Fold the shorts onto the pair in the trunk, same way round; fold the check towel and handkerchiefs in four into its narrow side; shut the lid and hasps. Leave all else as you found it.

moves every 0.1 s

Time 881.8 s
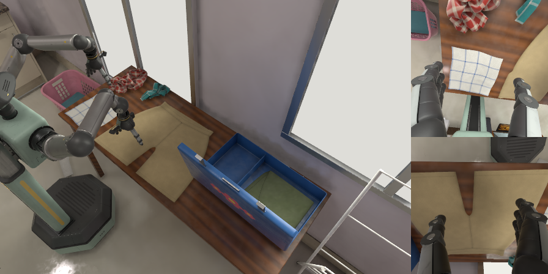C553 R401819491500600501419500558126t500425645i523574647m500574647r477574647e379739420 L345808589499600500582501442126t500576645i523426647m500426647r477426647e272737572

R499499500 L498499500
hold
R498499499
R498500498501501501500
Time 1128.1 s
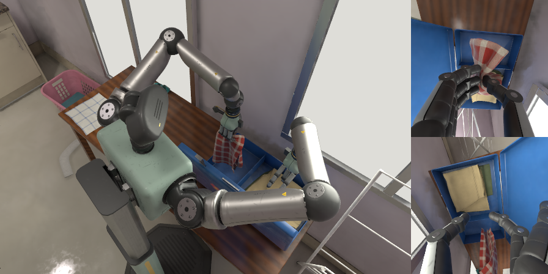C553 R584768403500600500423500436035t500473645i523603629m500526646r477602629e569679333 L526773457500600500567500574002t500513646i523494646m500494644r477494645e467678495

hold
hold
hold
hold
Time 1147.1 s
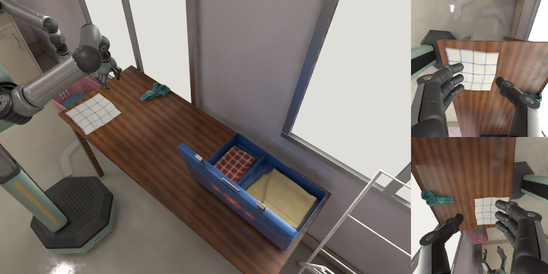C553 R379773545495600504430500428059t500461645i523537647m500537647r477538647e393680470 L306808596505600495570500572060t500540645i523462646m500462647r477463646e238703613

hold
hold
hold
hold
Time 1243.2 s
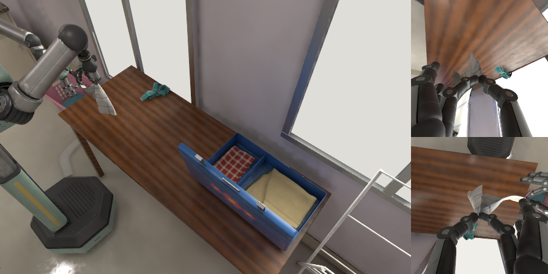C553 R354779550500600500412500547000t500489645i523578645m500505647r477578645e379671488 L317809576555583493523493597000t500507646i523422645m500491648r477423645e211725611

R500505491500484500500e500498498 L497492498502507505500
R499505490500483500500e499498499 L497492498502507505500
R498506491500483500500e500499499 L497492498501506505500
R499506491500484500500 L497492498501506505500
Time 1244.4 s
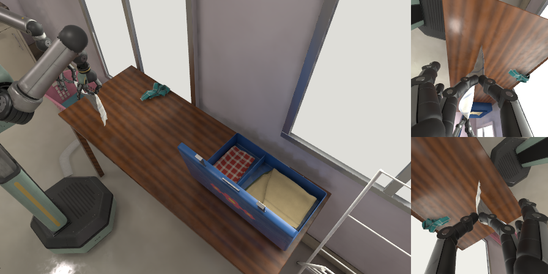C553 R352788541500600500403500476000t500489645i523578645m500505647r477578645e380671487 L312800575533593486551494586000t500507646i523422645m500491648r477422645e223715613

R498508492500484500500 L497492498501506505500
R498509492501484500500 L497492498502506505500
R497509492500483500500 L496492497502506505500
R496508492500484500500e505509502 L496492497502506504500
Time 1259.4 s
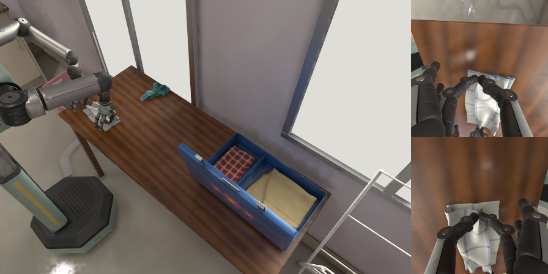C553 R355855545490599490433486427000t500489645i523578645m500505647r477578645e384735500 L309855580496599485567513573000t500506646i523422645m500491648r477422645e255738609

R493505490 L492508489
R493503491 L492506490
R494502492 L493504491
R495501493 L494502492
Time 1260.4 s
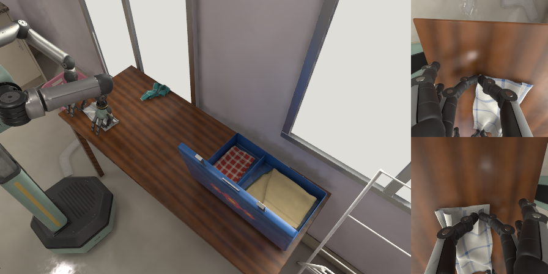C553 R352857541490599490433486427000t500489645i523578645m500505647r477578645e384737498 L305858575496599485567513573000t500506646i523422645m500491648r477422645e253741608

hold
R498500496 L499500498
R497500494 L499500496500499500500
R497499493 L498499496
R497499493 L499499496
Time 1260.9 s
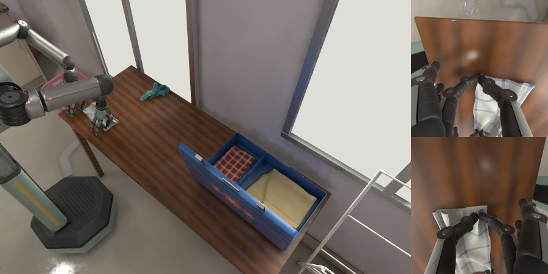C553 R351857539490599490433486427000t500489645i523578645m500505647r477578645e385737498 L304858574496599485566514574000t500506646i523422645m500491648r477422645e253742608

R496499493500499499500 L499499497
R497499493 L499499497
R498499496
hold
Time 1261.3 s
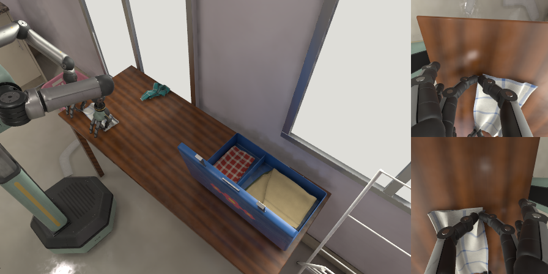C553 R350857537491599490434487426000t500489645i523578645m500505647r477578645e386737497 L304858573496599485566514574000t500506646i523422645m500491648r477422645e253742608

hold
hold
R499499498500500501500 L499499499500500501500
R499498498t500507496i500506497m500488493r500506497 L499498498t500493495i500494497m500516491r500493497
Rt500496499i500517490m500504498r500514492 L500497498t500507498i500483491m500500496r500486492
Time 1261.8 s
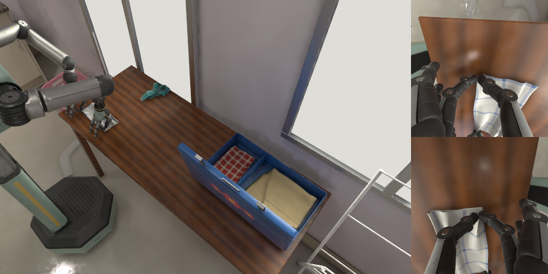C553 R350857537490599490434486426000t500489645i523579645m500505647r477579645e386737497 L304858573495599485566514574000t500506646i523421644m500491648r477421645e253742608

R500498499t500488500i500518489m500515499r500518489 Lt500517499i500484491m500489498r500481489
R500497499t500486501m500517500r500517489 L499497499t500519500i500484490m500486499
Rt500489501i500512491r500514490 Li500491493r500488492
R499498499 L499498498t500508500i500492493m500494500r500492494
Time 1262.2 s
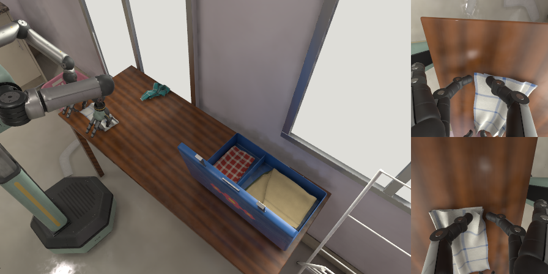C553 R350856537490599490434486426024t500478645i523597634m500520646r477599632e386736497 L304857573495599485566514574024t500521645i523403633m500479646r477402633e253741608

R499498498t500498500m500502500 L499498498t500503500m500498500
Rr500501499e499496502 L499497498i500497497
R500498499
R499497499 L499498499
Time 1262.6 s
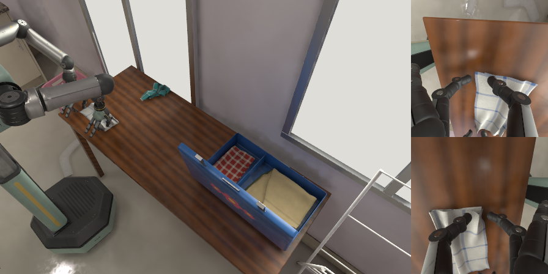C553 R350856537491599490434486426028t500476645i523602630m500522646r477602629e386735497 L303857572495599485566514574029t500524645i523398629m500478646r477398629e253741608

R499497499 L499498499
hold
hold
hold
R500496499 L500492499
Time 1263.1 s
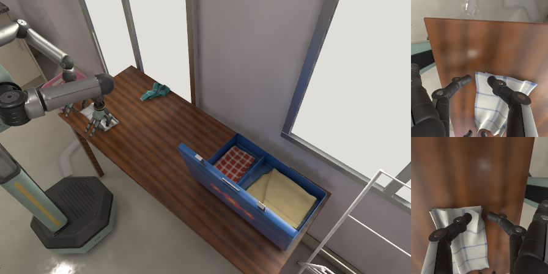C553 R350855537490599490434486426028t500476645i523602630m500522646r477602629e386735497 L303856572495599485566514574029t500524645i523398629m500478646r477397629e253741608

R501491498 L500485499
R502486497 L499479499
R502483497500501500500 L500475498500501499500
R503478497 L500480498500505499500
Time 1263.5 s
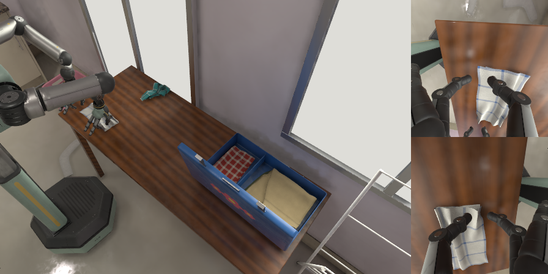C553 R350850536490599490433486427028t500476645i523602630m500522646r477602629e388731495 L303848572496599485567514573029t500524645i523398629m500478646r477397629e251736610

R504474496 L500488499501510499500e506490501
R507470495 L501491499501515499500e510490500
R508468494501500500500 L502491498501517499500
R509467494502501499500 L503492498501517499500
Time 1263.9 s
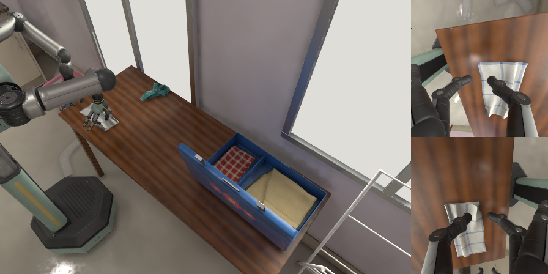C553 R353839535491599490433486427028t500476645i523602630m500522646r477602629e393723491 L304844572495599487578512561029t500524645i523398629m500478646r477397629e253732611

R510467495 L504493498501518498500
R512467496501500500500 L505493498502518498500
R513468497502500500500e507476485 L506493498502518498500
R514468497502501499500 L507494498501518498500
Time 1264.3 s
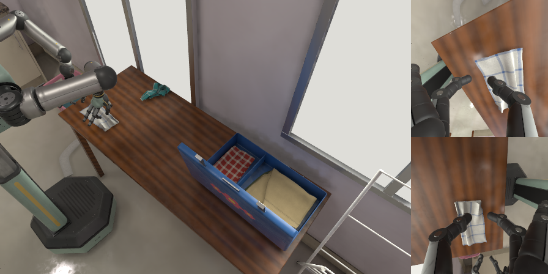C553 R358823533491599494432490427028t500476645i523602629m500522646r477602629e397712483 L306841572495599491594508534029t500524645i523398629m500478646r477397629e257729610

R515468497502501499500 L508494498501518498500
R515468498 L509495498501518499500
R517469498501500500500 L509496497501518499500
R519469499502501500500 L510496497502517498500
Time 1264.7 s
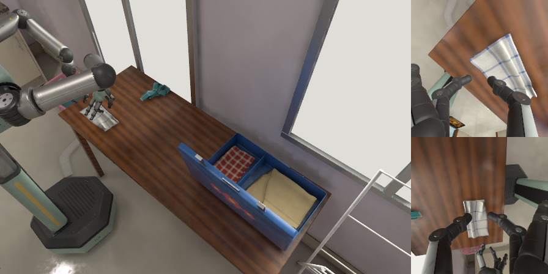C553 R364810532492600496432492427028t500476645i523602629m500522646r477602629e399703475 L310839571494600493599506510029t500524645i523398629m500478646r477397629e262726609

R520469499502501499500 L511496498502517498500
R521470499 L512496498501518498500e515492495
R521471500501500499500 L513497497501518498500
R523471501502501499500 L514497497501518498500
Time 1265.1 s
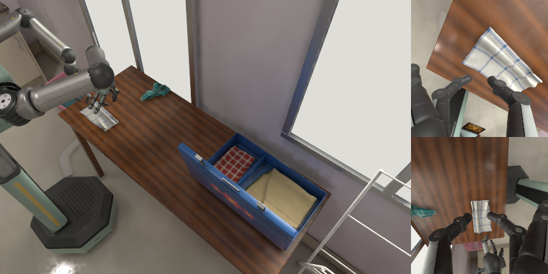C553 R375796532493600499431495428028t500476645i523602629m500522646r477602629e400696467 L316837571496600496598503480029t500524645i523398629m500478646r477397629e268723607

R524471501e500484485 L515498497501518498500
R525471500502500500500e498484488 L516498497501517498500
R525472501502500499500 L516498497501517498500
R524475501501501499500 L515498497502516498500
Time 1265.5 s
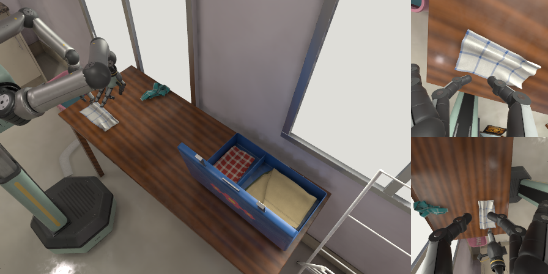C553 R387783533494600503430498428028t500476645i523602629m500522646r477602629e400689461 L323837570498600498589501454029t500524645i523398629m500478646r477397629e274722604

R521479501501501499500 L513499498501514498500
R518482501 L512499498501512499500
R515485501e496489499 L509499498501509499500
R511489501501500500500e495488501 L507499498500507499500
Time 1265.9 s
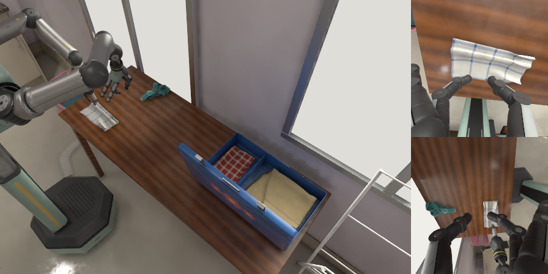C553 R395775533494600504430499429028t500476645i523602629m500522646r477602629e399685458 L329837569499600500579501439029t500524645i523398629m500478646r477397629e279721601

R507492500e496491501 L504499500500505499500
L501499500
hold
L499500499
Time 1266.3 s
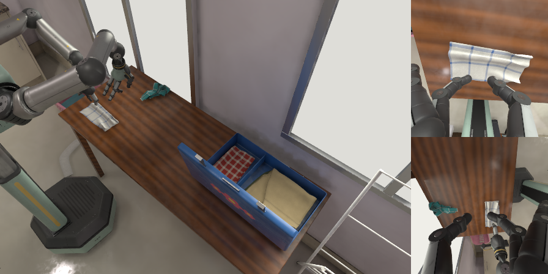C553 R398773533494600505430499429028t500476645i523602629m500522646r477602629e398683458 L330837569500600500576500435029t500524645i523398629m500478646r477397629e280720601

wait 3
R498499500
R498499501 L498499500
hold
R498499500
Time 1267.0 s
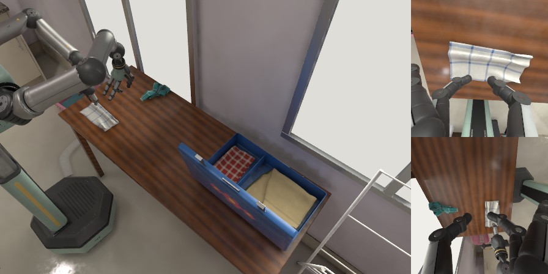C553 R398773534494600505430499429028t500476645i523602629m500522646r477602629e398683458 L330837569500600500576500435029t500524645i523398629m500478646r477397629e280721601

L499500500
hold
Lt500502501i500501501m500498501r500501501
Lt500515504i500508506m500485504r500508506
Lt500530505i500518513m500472504r500518513
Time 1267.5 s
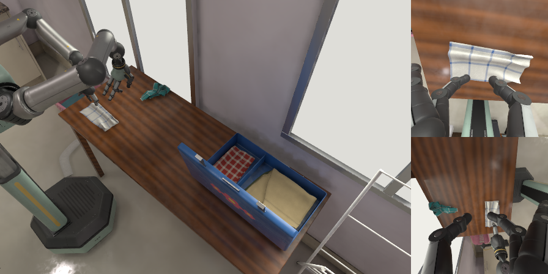C553 R397773534494600505430499429028t500476645i523602629m500522646r477602629e398683458 L330837569500600500576500435035t500527646i523399630m500474648r477399631e280721601

Lt500543501i500524515m500457501r500523515
Lt500540497i500521512m500461497r500522512
Lt500528495i500514507
hold
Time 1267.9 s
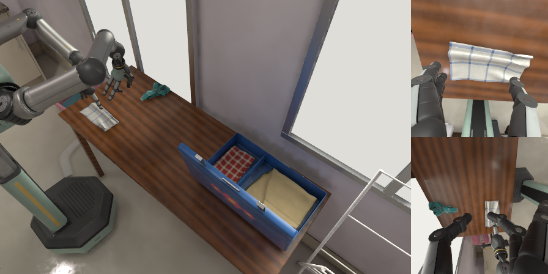C553 R397773534494600505430499429028t500476645i523602629m500522646r477602629e398683458 L330837569500600500576500435121t500569647i523423645m500430648r477424646e280721601

Lt500507497
hold
Lt500499499i500504500m500503499r500504500
L499500499t500495500i500507500m500506500r500507500
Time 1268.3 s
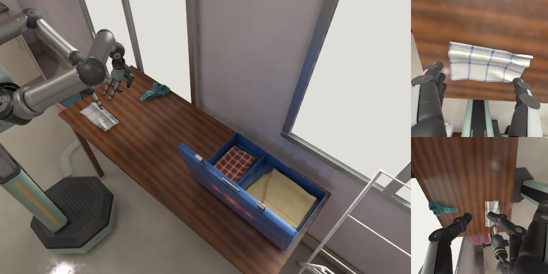C553 R397773534494600505430499429028t500476645i523602629m500522646r477602629e398683458 L330837569500600500576500435126t500574645i523427647m500427647r477427647e280721601

L499502498t500491500i500510500m500509500r500510500
L499503498t500489500i500510500m500510500r500510500
L500504498500501500500t500490500i500511500m500511500r500511500
L500505498t500492500i500511500m500511500r500511500
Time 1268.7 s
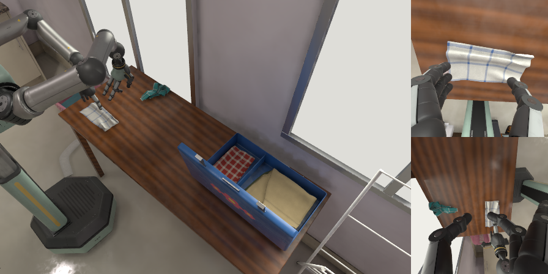C553 R397773534494600505430499429028t500476645i523602629m500522646r477602629e398683458 L331839568500600500576500435103t500562645i523441647m500441647r477441647e281722600

L500506497t500494500i500511500m500511500r500511500
L500507497t500494500i500511500m500511500r500511500
L500508496501501500500t500494500i500511500m500511500r500511500
L500508496t500493500i500511500m500511500r500512500
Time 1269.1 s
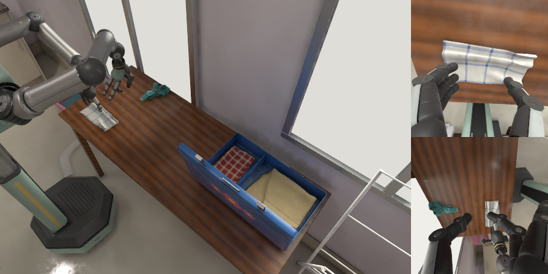C553 R397773534494600505430499429028t500476645i523602629m500522646r477602629e398683458 L331842566500600501575501434084t500556646i523454647m500454647r477454647e282724599

L501508496t500492499i500512500m500511500r500512500
L501508497500501500500t500490499i500512500m500511500r500512500
L500507496t500490500i500512500m500512500r500512500
L500508496t500490500i500511500m500512500r500511500
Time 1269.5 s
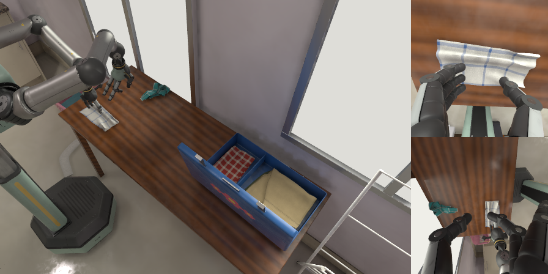C553 R397773534494600505430499429028t500476645i523602629m500522646r477602629e398683458 L332846565499600501574501433061t500546645i523468647m500467647r477468647e284727597

L501508496t500490500i500505500m500506500r500505500
L501508496500501500500t500490500i500505500m500505500r500504500
L500508496t500489500
L500508497t500488500
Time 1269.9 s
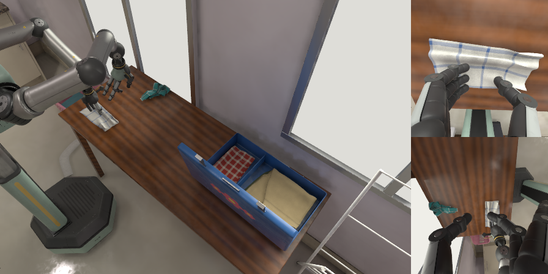C553 R397773534494600505430499429028t500476645i523602629m500522646r477602629e398683458 L333850563499600500574501432044t500535645i523473647m500473647r477473647e286730595

L500507497t500497499i500503499m500503499r500503499
L500506497t500499500i500501500m500501500r500501500
L500505497500501500500t500498500
L500504498t500497500i500501500m500501500r500501500
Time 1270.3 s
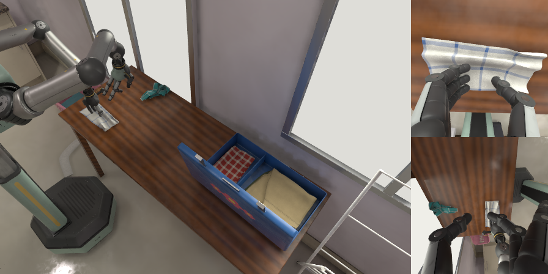C553 R397773534494600505430499429028t500476645i523602629m500522646r477602629e398683458 L333853562499600501573501432039t500531645i523475647m500474647r477474647e287732594

L500503498t500492498i500503499m500503499r500503499
L499502498t500498500i500499500m500499500r500499500
L499501499t500498500r500499500
Lm500498500
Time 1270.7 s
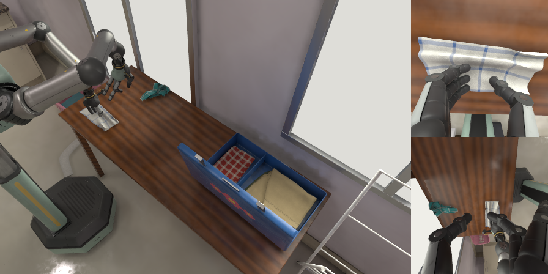C553 R397773534494600505430499429028t500476645i523602629m500522646r477602629e398683458 L333854562499600501573501432036t500528645i523474647m500474647r477475646e288733593

Li500499500
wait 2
L499506500501500500500
L499511500502500501500
L499508500
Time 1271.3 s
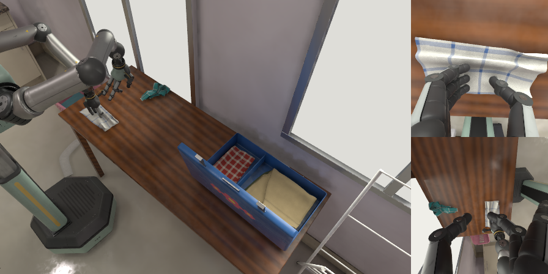C553 R397773534494600505430499429028t500476645i523602629m500522646r477602629e398683458 L333856562499600501573502432036t500527645i523474647m500474646r477474646e289735592

L499502500e500506498
hold
hold
hold
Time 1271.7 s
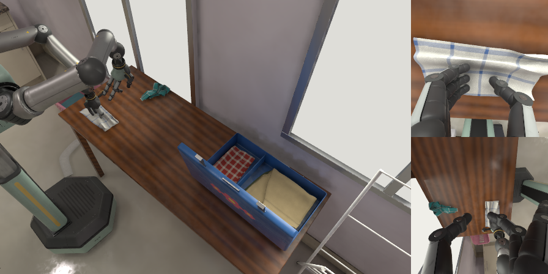C553 R397773534494600505430499429028t500476645i523602629m500522646r477602629e398683458 L334857562498600502573503432036t500527645i523474647m500474646r477474646e288736592

L499501499
L499502499
L499503500
L499502500
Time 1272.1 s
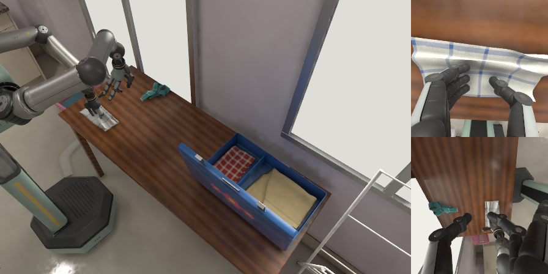C553 R397773534494600505430499429028t500476645i523602629m500522646r477602629e398683458 L334858562498600502573503432036t500527645i523474647m500474646r477474646e289737591

L498502500
L499503500
L499503500
L498503501
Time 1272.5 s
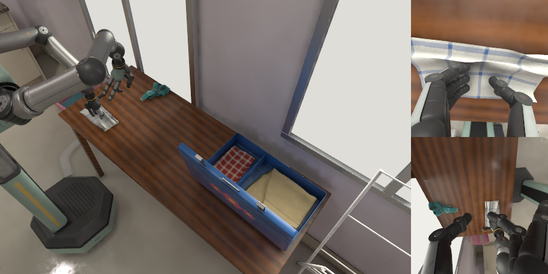C553 R397773533494600505430499429028t500476645i523602629m500522646r477602629e398683458 L334859562498600502573503432035t500526644i523474646m500474646r477474646e289738591

L498503501t500502501
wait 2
Lt500498500i500503500m500503500r500503500
L498502501t500496500i500505500m500505500r500504500
hold
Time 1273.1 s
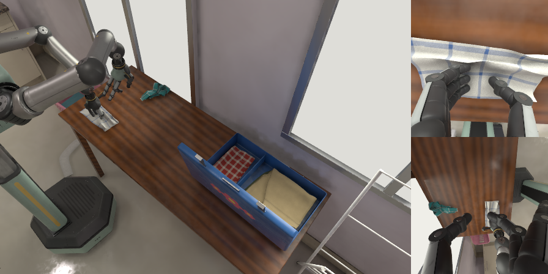C553 R397773534494600505430499429028t500476645i523602629m500522646r477602629e398683458 L334859562499600502573502432032t500526644i523476647m500476646r477476646e288738591

Li500505500m500504500r500504500
Lt500496500i500505500m500504500r500504500
Li500505500m500504500r500504500
Li500505500m500504500r500504500
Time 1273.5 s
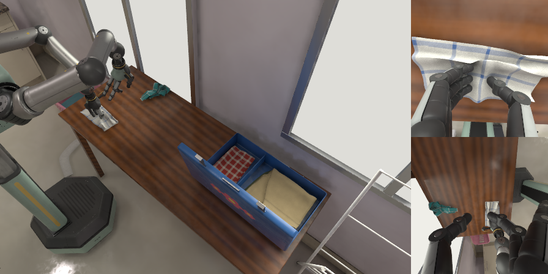C553 R397773533494600505430499429028t500476645i523602629m500522646r477602629e398683458 L334860562499600502573502432025t500523644i523481647m500480646r477480646e288738591

L498503500t500497501i500505500m500504500r500504500
Lt500497501i500505500m500504500r500504500
Lt500497501i500505500m500504500r500504500
L497502501t500496500i500505500m500504500r500504500
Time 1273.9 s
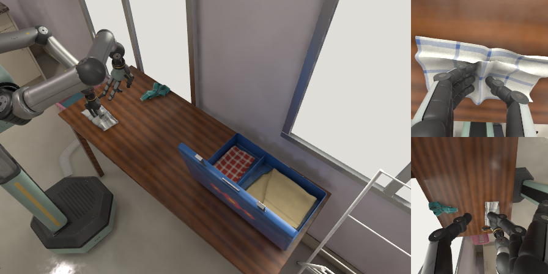C553 R397773533494600505430499429028t500476645i523602629m500522646r477602629e398683458 L334859561499600502573502432017t500520645i523486647m500485646r477484646e289738591

Lt500496500i500505500m500504500r500504500
L497503501t500496500i500505500m500504500r500504500
Lt500496500i500505500m500504500r500504500
Li500505500m500504500r500504500
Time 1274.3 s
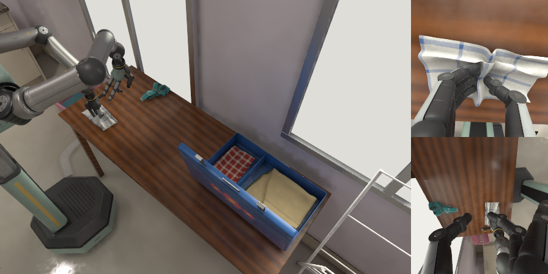C553 R397773534494600505430499429028t500476645i523602629m500522646r477602629e398683458 L334859562499600502573502432009t500516644i523492647m500489646r477489646e288738591

Lt500496501i500505500m500504501r500504501
Li500505500m500504501r500504501
Lt500496500i500505500m500505500r500504500
Lt500495500i500504500m500506500r500505500
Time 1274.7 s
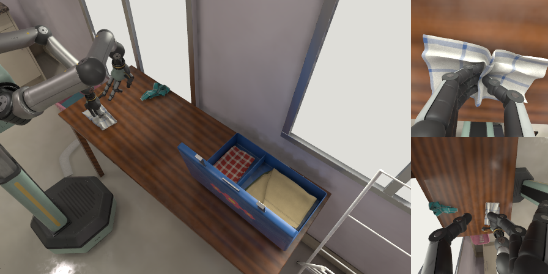C553 R397773533494600505430499429028t500476645i523602629m500522646r477602629e398683458 L334859562499600502573502432003t500514645i523496647m500493647r477493647e289738591

L497503501t500499500m500506500r500506500
L497502501m500501500
Lt500496498i500502499m500503498r500502499
Lt500490496i500505498m500506497r500503498
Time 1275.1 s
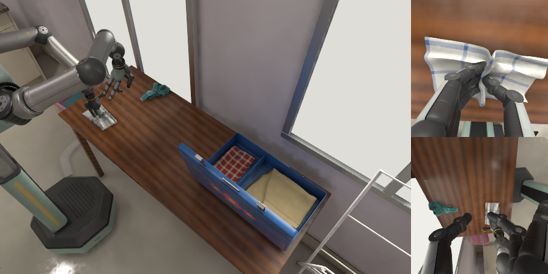C553 R397773534494600505430499429028t500476645i523602629m500522646r477602629e398683458 L334859562498600502573503432001t500514645i523499647m500495647r477497647e288738591

Lt500486494i500507497m500508496r500505497
Lt500485494i500507497m500509496r500505497
hold
L498503500
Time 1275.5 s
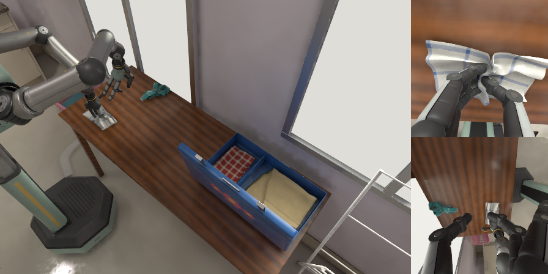C553 R397773533494600505430499429028t500476645i523602629m500522646r477602629e398683458 L334859562498600502573503432000t500512645i523504645m500494647r477500645e289738591

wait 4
L497502500
hold
hold
L497503501
hold
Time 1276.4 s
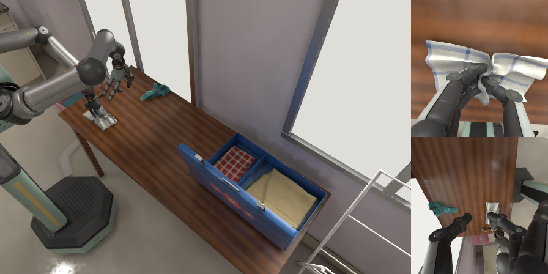C553 R397773534494600505430499429028t500476645i523602629m500522646r477602629e398683458 L334859562498600502573503432000t500511645i523504645m500493647r477500645e289738591

hold
hold
hold
L497502500
hold
hold
L497503500
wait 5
L497500501
L497496501
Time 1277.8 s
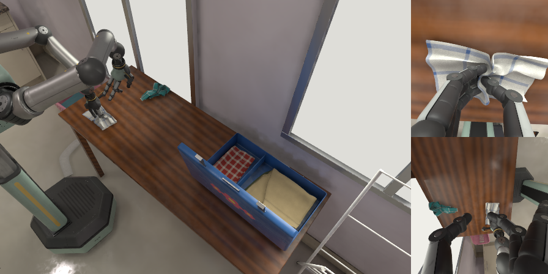C553 R397773534494600505430499429028t500476645i523602629m500522646r477602629e398683458 L334859562498600502573503432000t500511645i523504645m500493647r477500645e288738591

L498492500
L499487499
L499483499
L499480500
